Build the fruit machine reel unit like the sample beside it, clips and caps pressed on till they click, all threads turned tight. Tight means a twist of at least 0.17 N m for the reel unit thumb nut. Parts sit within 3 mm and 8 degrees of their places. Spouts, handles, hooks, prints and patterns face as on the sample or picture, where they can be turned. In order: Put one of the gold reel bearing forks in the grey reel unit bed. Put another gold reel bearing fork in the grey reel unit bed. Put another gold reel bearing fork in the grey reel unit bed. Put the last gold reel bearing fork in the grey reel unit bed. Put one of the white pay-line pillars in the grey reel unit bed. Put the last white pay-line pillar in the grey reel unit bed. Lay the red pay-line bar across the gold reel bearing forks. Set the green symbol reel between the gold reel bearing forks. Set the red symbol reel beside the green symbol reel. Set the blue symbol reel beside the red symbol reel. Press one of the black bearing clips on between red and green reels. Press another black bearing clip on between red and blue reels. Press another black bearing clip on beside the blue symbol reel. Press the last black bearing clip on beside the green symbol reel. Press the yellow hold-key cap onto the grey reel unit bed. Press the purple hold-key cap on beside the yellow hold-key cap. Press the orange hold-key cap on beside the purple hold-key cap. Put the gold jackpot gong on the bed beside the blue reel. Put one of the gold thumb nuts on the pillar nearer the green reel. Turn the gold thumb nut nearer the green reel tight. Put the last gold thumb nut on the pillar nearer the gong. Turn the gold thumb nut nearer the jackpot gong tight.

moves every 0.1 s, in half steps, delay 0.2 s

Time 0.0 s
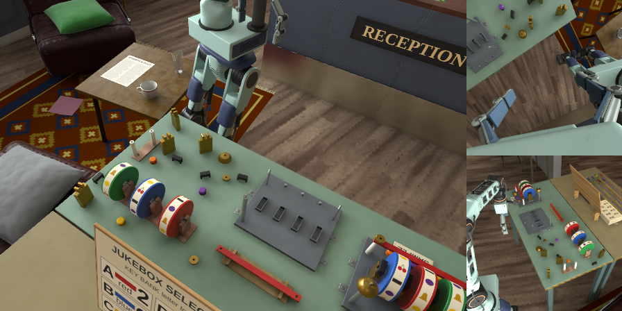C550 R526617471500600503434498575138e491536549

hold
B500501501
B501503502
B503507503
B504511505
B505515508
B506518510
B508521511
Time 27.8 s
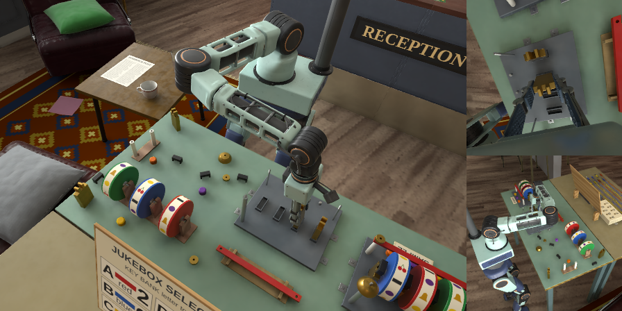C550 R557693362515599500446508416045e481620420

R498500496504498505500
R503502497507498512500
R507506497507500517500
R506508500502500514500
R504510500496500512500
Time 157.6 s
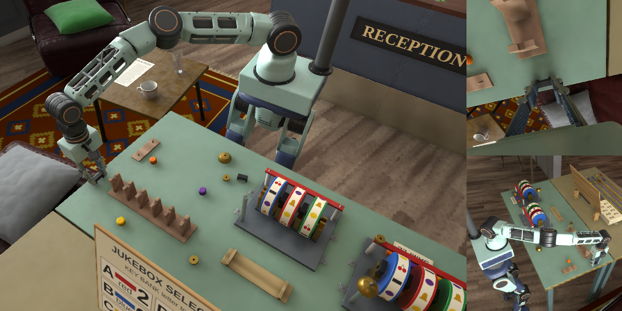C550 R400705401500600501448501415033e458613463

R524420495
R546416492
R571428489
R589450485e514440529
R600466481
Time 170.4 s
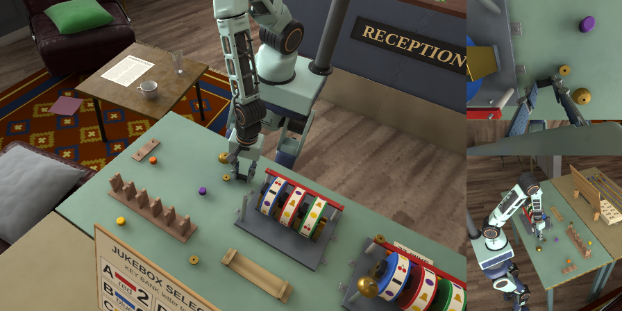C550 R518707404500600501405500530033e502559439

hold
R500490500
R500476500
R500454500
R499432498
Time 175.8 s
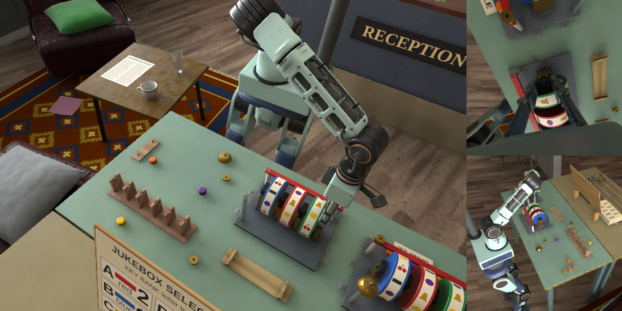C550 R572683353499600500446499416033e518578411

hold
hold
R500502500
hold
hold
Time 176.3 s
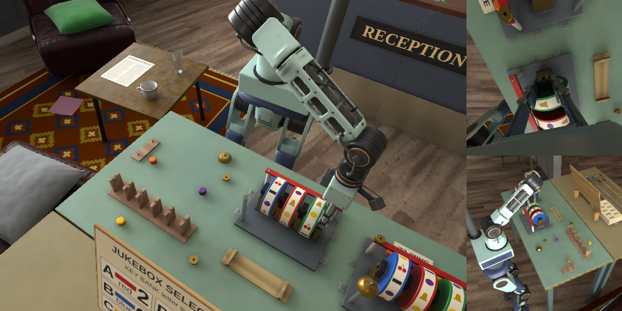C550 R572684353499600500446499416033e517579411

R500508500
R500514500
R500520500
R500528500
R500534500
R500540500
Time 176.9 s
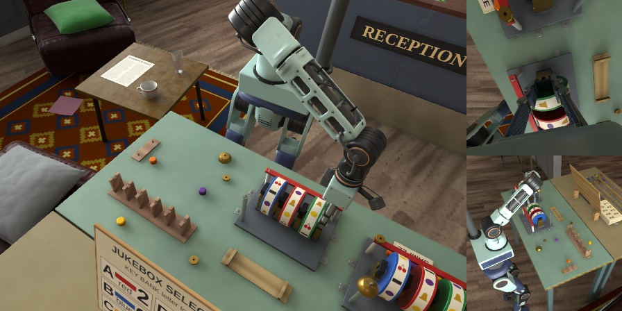C550 R572684353499600499446498416033e517579410

hold
R500538500
R500528500
R500520500
R500518500
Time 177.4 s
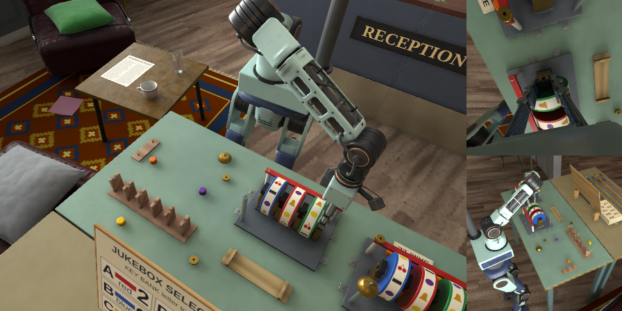C550 R572685353498600499446498416033e518579410

hold
hold
R500510500
R500504500
R500500500
hold
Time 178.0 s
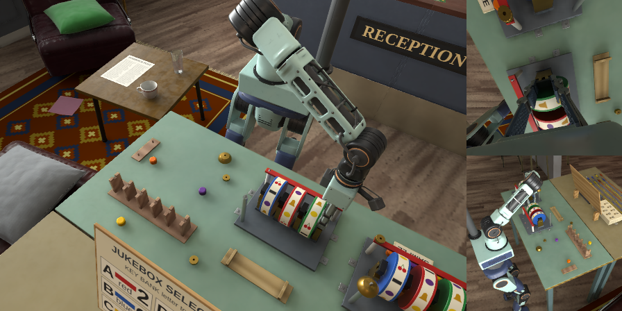C550 R572685353499600500446499416033e518579411

R500498500
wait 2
R500500500
R500500500500500500510
R500500500500500500508
hold
R500502500
R500500500
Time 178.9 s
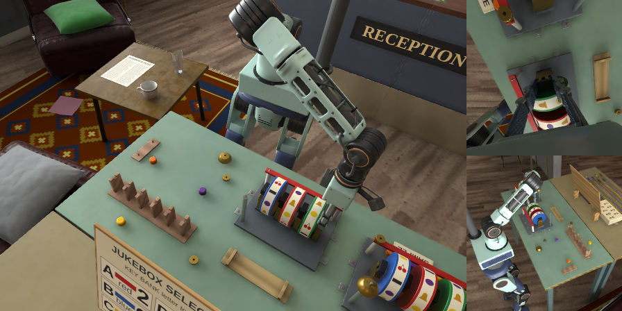C550 R572685353499600500446499416041e517578411

R500488500
R500472500
R500446500e495482515
R496424500
R472420501500508500500
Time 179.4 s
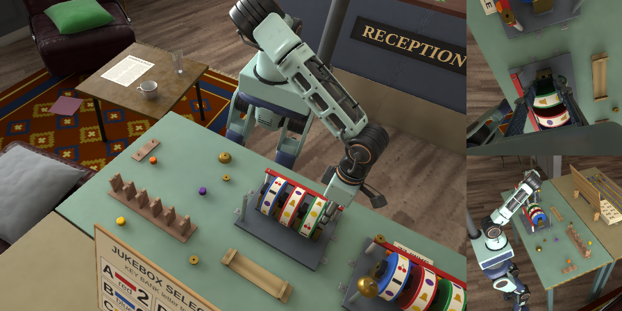C550 R572678353499600500446499416041e517576413

R447428502500516500500
R420456504502524499500
R401482506502532499500e454482540
R391498503500534500500e451490539
R389504504500534500500
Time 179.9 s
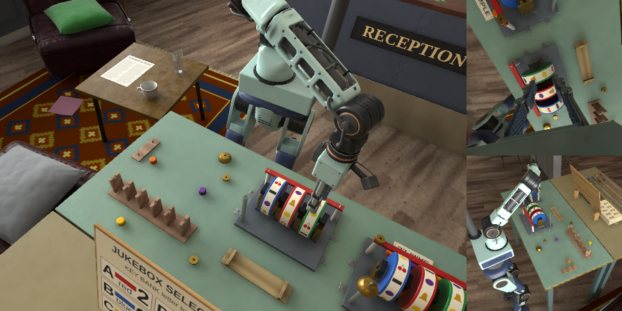C550 R556663354499600500432499426041e510567424

R393506507500534500500
R392504505501534502500
R394504504501534502500
R392506505500534500500e466504527
R393506507500534500500e464508528
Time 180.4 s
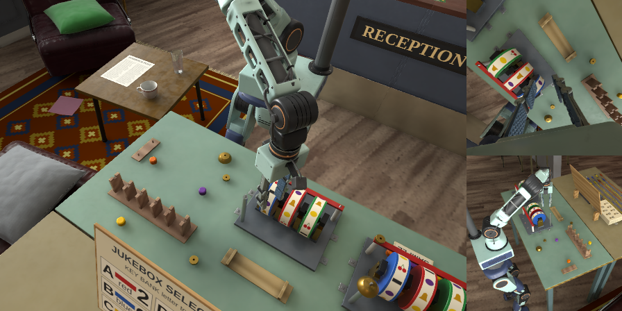C550 R526664356499600500412499452041e500565434

R390504506500534500500e469508524
R392504505501534502500e473510519
R392504505501534502500
R390506506500534500500
R392504505500534500500
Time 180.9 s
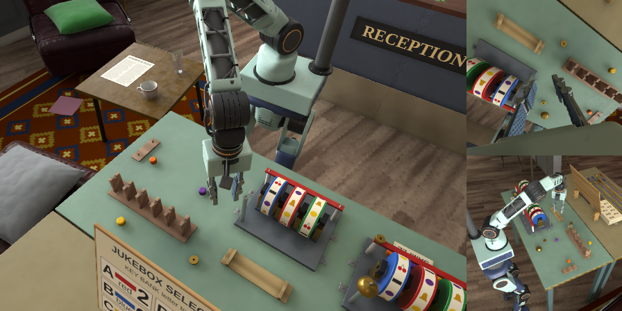C550 R497665358499600500402499482041e491568440

R394506504501532502500
R392504505499534503500e472524505
R392506505498534501500
R394506504500532500500
R392506505501534502500
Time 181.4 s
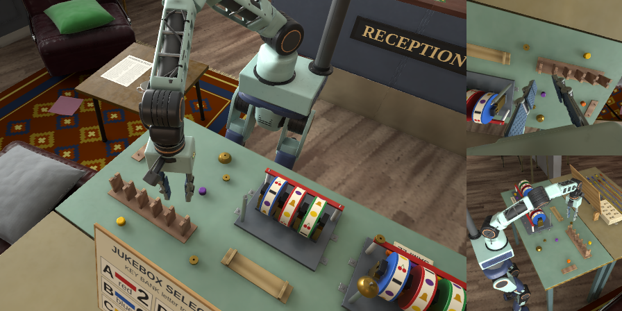C550 R468666359500600500401500514041e484574442

R394506504499534503500
R392512505499534503500
R396522505501532502500
R413548503501526502500
R430572503499522503500e477570479
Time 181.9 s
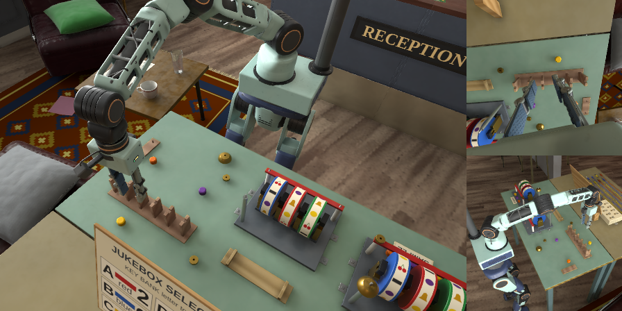C550 R439669361500600500410500544041e478586438

R458592502499514503500e478564487
R478600500
R495590498499502503500
R499568498
R502544499
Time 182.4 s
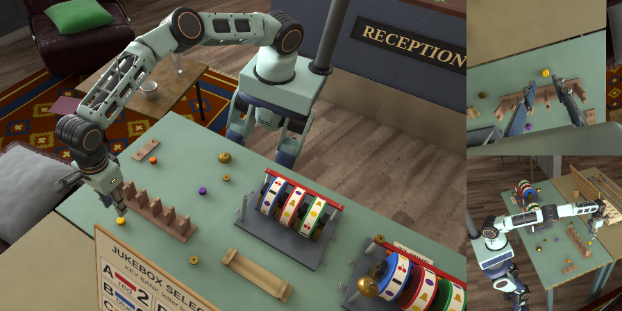C550 R428692361500600500416500554041e474602433

R500524500
R500510500
hold
hold
hold
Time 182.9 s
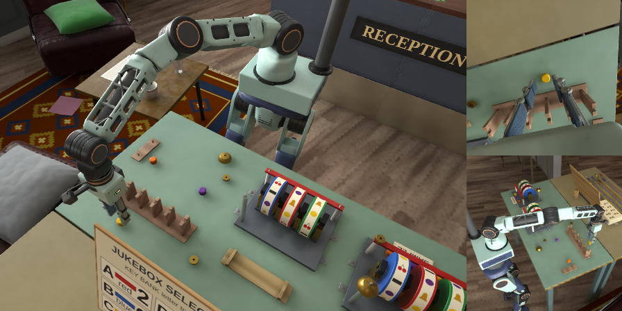C550 R428698361499600500416499554041e473605433

hold
R499510503
R497520503501500497500
R497532503
R498536501
R501532502500498500500
R498520501
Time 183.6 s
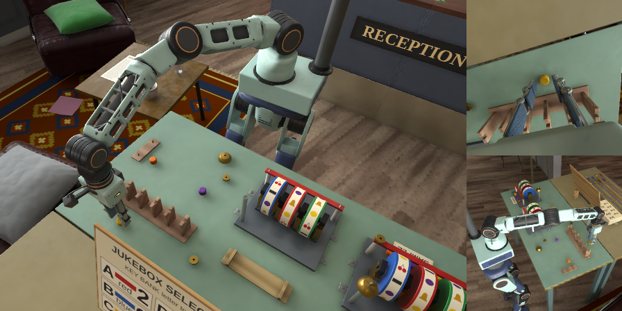C550 R428705362501600501416500554041e473609432

hold
hold
R500500500500500500460
R500500500
hold
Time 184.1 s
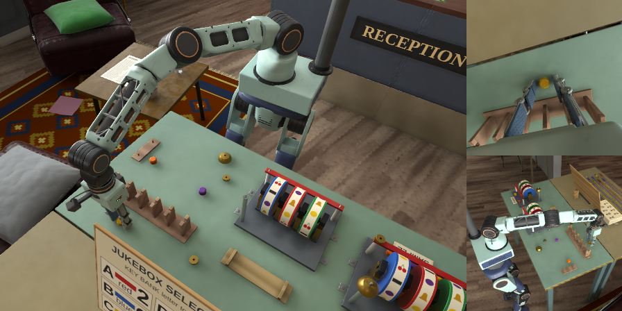C550 R427707362500600500415500553041e473611432

hold
hold
hold
hold
hold
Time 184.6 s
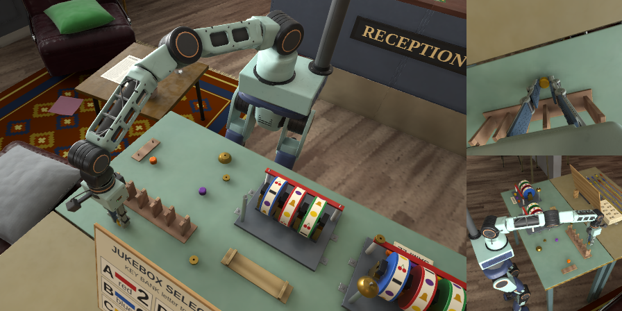C550 R427707362500600500415500553023e473611432

R500488500
R500474500
R500450500
R499430498
R499406498e505458511
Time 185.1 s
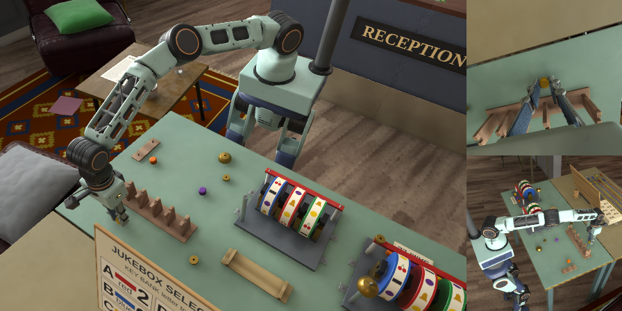C550 R427702362500600500415500553023e473607432

R502396499e507456512
R510392503
R525396503
R554412506
R583436512
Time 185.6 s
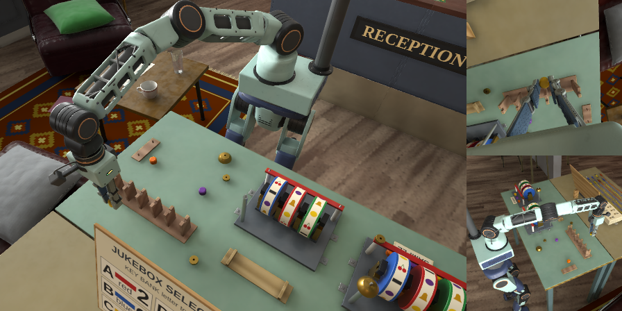C550 R430674362500600500415500553023e476593436

R602464513
R611484513e524432538
R616498514
R612500515
R611498513
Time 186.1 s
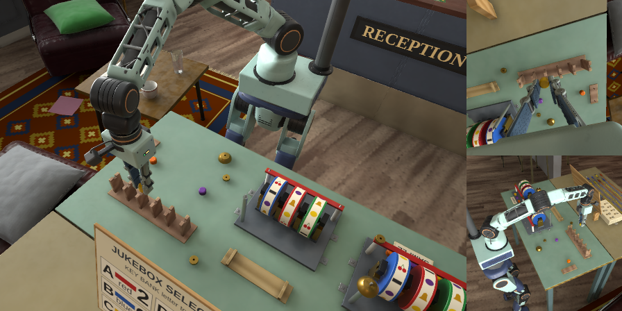C550 R457665365499600500415499553023e483572445

R611498513
R611498513
R611500513e533468508
R611498513
R609498514
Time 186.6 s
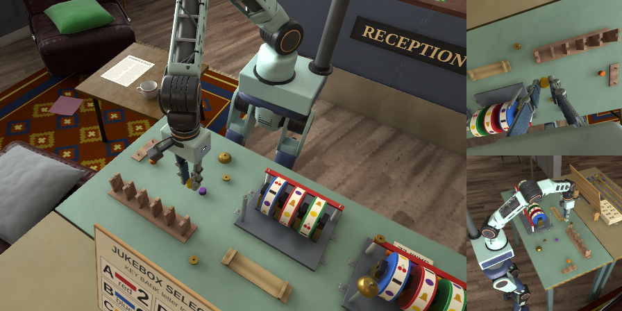C550 R487665369500600500415500553023e493560448

R611498513
R609500514501500497500
R611500513e536480494
R613498512e536484492
R611498513e539484491
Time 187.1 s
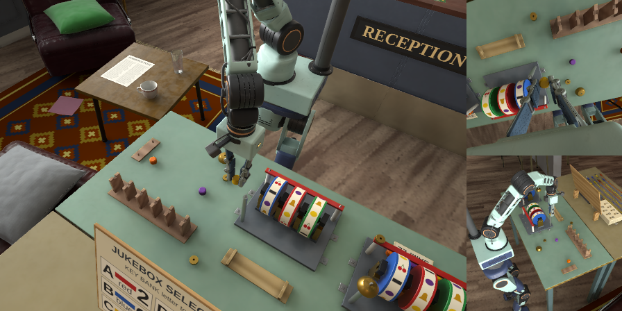C550 R517665372500600500415500553023e505552447

R609498514e540486488
R611500513e541490483
R611500513e540494482
R611500513e539496480
R609502514e540498475
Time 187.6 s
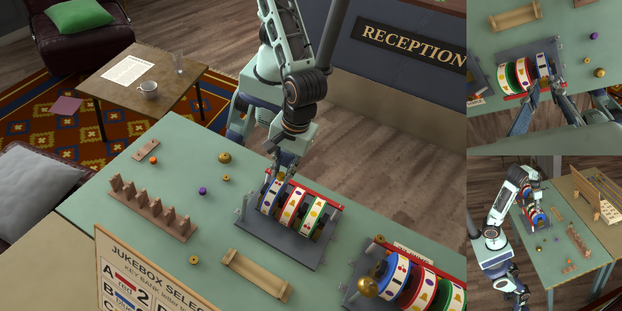C550 R548665376500600500415500553023e517549443

R609512514e539504469
R607526513e539514458
R586556510
R561582508
R532600504
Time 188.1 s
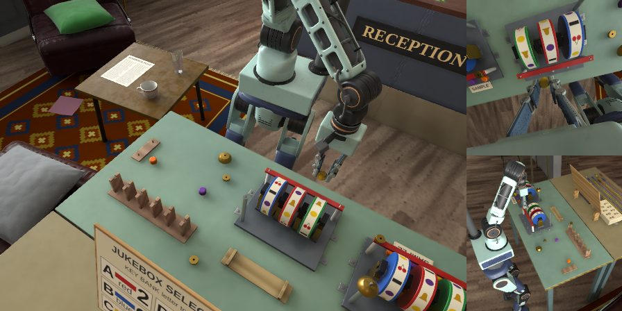C550 R576671379500600501415500553023e528552433

R512604502
R501592502e508544449
R499574503
R498548501
R500528500
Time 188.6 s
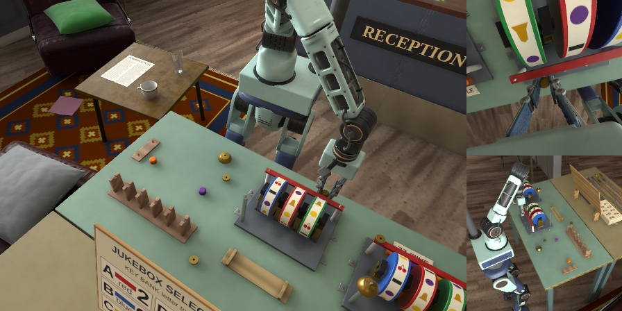C550 R580696380501600501415501553023e532563418

hold
hold
hold
hold
hold
R499506498
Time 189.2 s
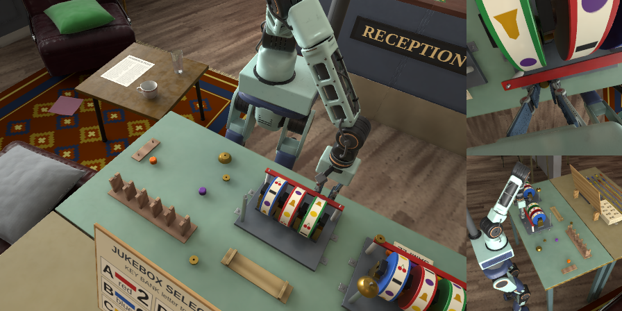C550 R580700380501600500415501553023e534565416

R499510498
R499510498
R500508500
R500508500
R500508500
R500510500
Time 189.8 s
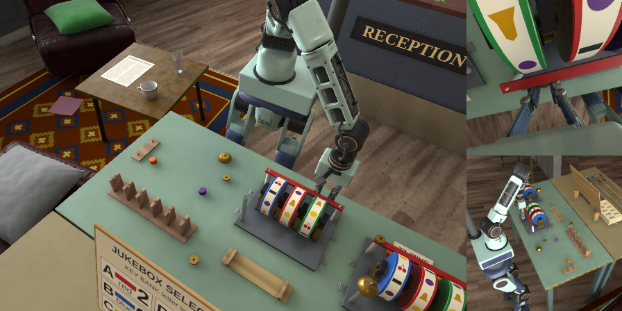C550 R580702379501600500415501553023e534566415

R500514500
hold
hold
hold
R500506500
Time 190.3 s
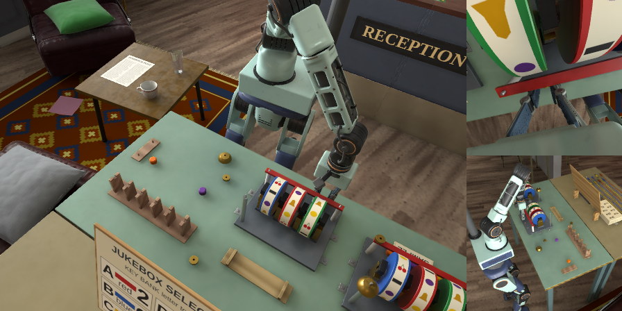C550 R580704379501600500415501553023e535568414

R500510500
R500516500
R500522500
R500526500
R500530500
hold
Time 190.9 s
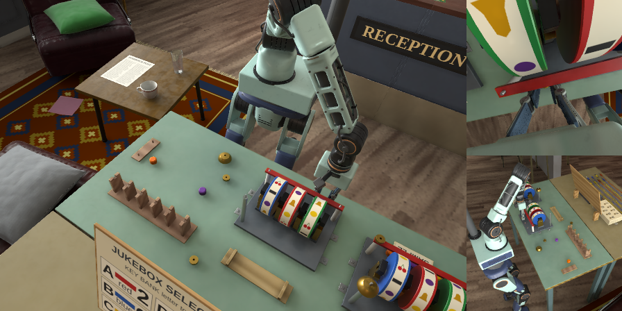C550 R580705379501600500415501553023e535568414

hold
R500520500
R500514500
R500512500
hold
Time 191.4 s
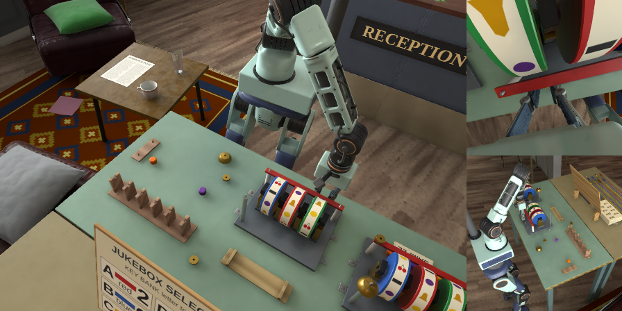C550 R580705379501600500415501553023e536568414

hold
R500506500
R500502500
R500500500
R500498500
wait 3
R500500500502502499510
R500500500502502499508
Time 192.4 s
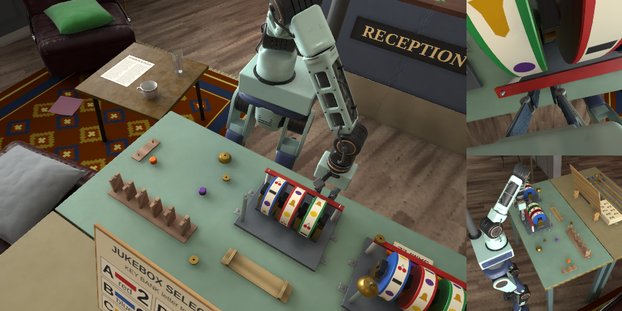C550 R580705379501600500415501553023e535568414

hold
hold
R500498500
R500488500
R500472500
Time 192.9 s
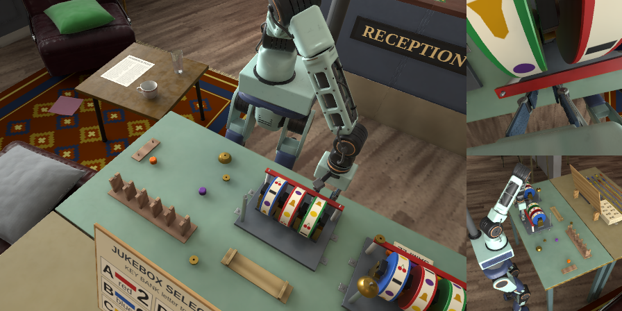C550 R580705379501600501416501554031e535568414

R500448500e485474526
R500424500e479462539
R497404499e480454551
R492398501500498500511e480452558
R475400502e474454564
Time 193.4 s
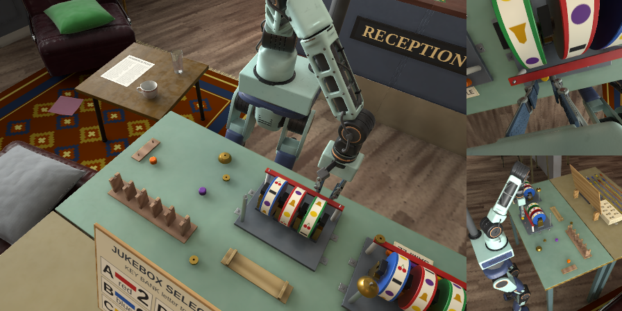C550 R580689379501600500416501554031e531559422

R452412504e471458568
R425438507e465466564
R407462510e463474558
R394482511e463482552
R395496512501502502500e463490543
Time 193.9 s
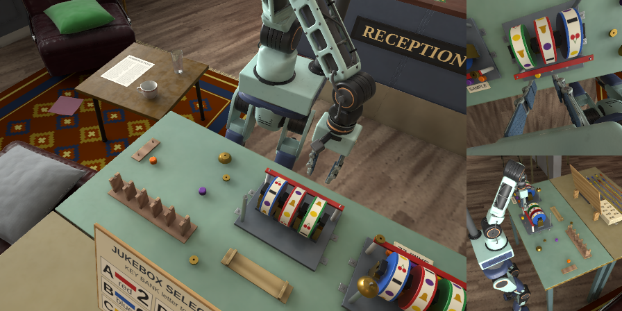C550 R565668381502600500415501553042e523548440

R392502511
R393502513
R395500512
R393502513
R395502512
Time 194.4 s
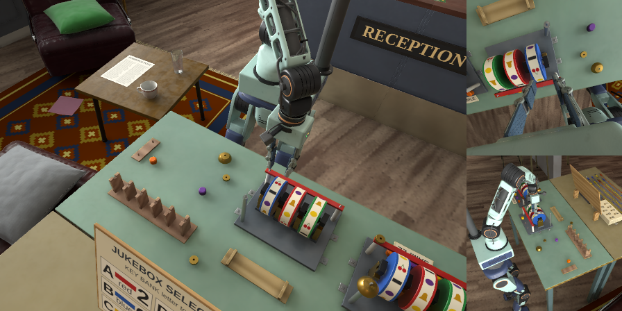C550 R536668385501600500416501554042e514546452

R392502511e462508528
R392502511e459510525
R392502511e462512524
R394508511e463514519
R399520511e460520512
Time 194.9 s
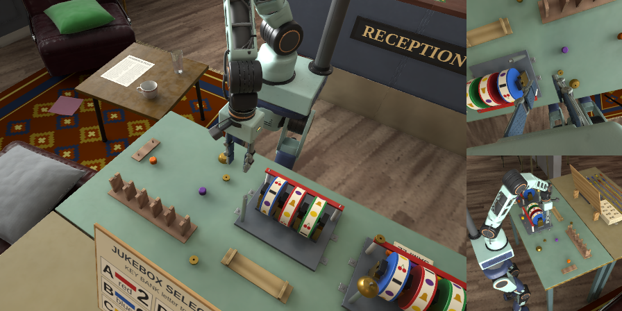C550 R507668388501600500416501554042e504548459

R411546510e454530499
R430570509e451538485
R458588504e455542473
R483596500499500503500e463544463
R498588501e474540463
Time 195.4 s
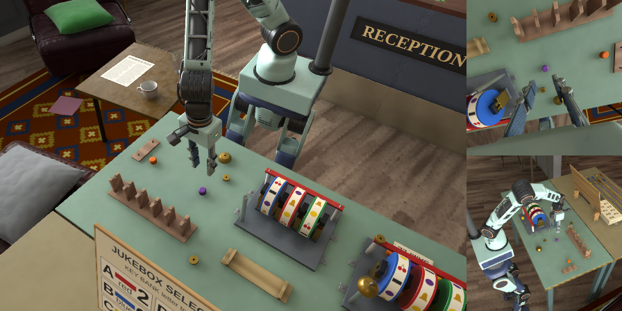C550 R485682391501600501416501554042e491558458

R503566501
R503542501
R502524499
R502510499
R500502500
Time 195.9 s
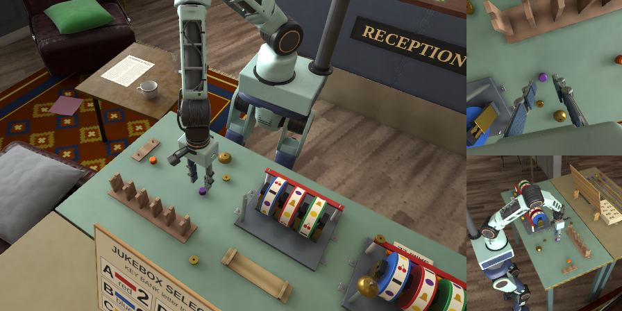C550 R485699391500600501416500554042e486565451

hold
hold
R500500500
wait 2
R502510499
R504520498
R503532497
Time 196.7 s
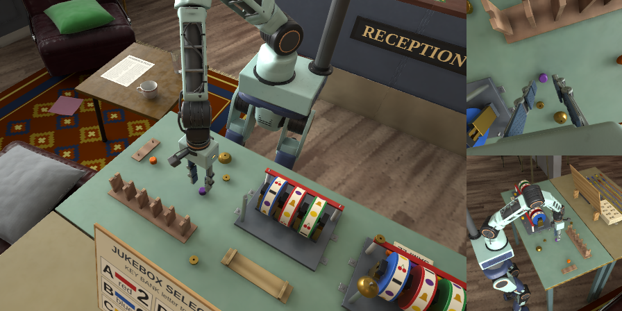C550 R485700391500600500416500554042e486566450

R503536497
R502530499
R500520500
R501510502
hold
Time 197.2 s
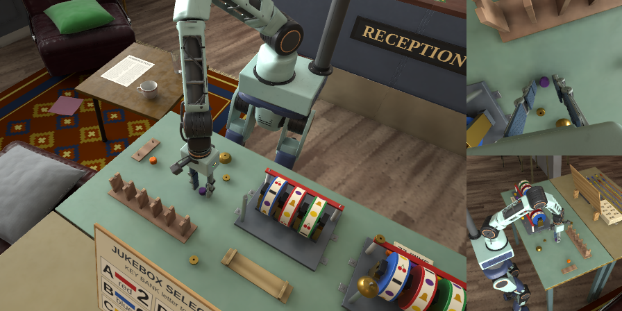C550 R485707390500600500416500554042e485570445

R500500500
hold
R500500500500498500460
R500500500500498500460
R500500500500500500460
hold
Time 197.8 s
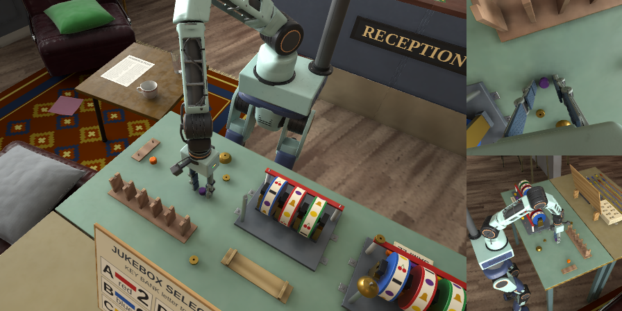C550 R486708390500600500415500553035e485570445

hold
hold
hold
hold
R500490500
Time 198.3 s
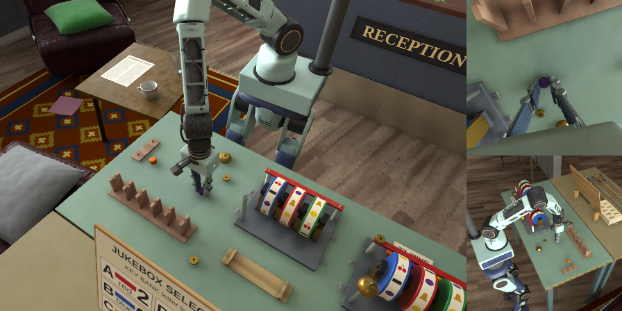C550 R486708390500600500416500554023e485570445

R500474500
R500452500
R500432500e511466537
R500412500e517458547
R500398500e527452550
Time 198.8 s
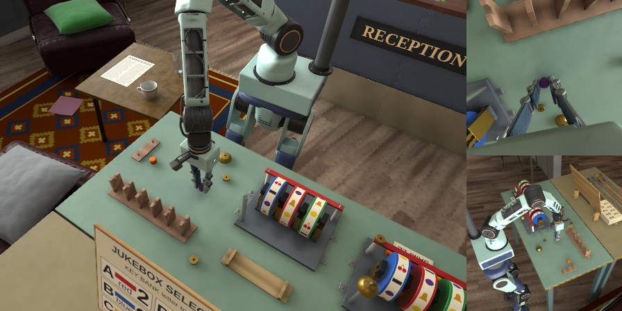C550 R486698390500600500416500554023e487565450

R513394499
R530400499
R559422497
R585446496
R604472495e547472498
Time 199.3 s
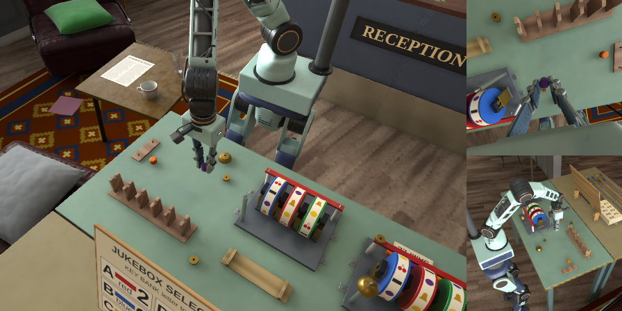C550 R492672390500600500416500554023e498551461

R609488497e539480491
R609498497e539486484
R611500496e537488481
R611500498e537490479
R607498498e534494478
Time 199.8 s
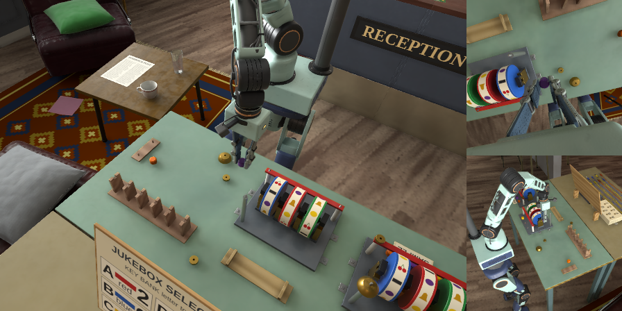C550 R522668389500600500416500554023e511545458

R609500497e533498474
R611502496e531500470
R607508498e530504462
R602520497e526512453
R590546498
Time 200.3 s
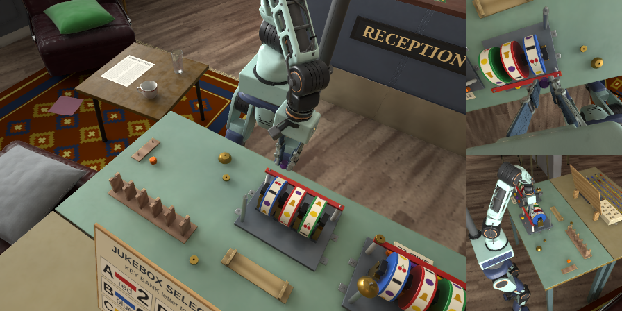C550 R551669388500600500416500554023e520545450

R570572497
R542594498
R517600500
R503586501e506542441
R501570502
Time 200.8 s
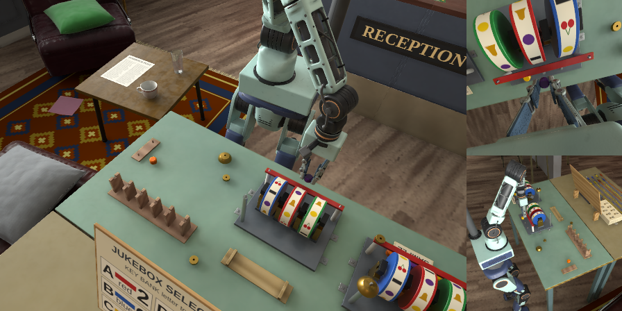C550 R567689387500600501416500554023e526554430

R500544500
R498526501
R498510501
hold
hold
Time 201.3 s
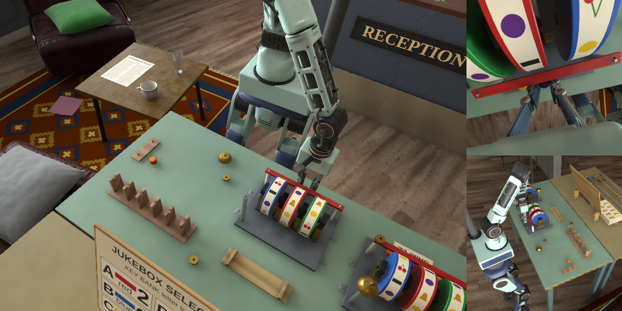C550 R567700387500600500416501554023e528560423

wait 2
R500504500
R498508501502502499500
R498510501
R500508500
R500508500
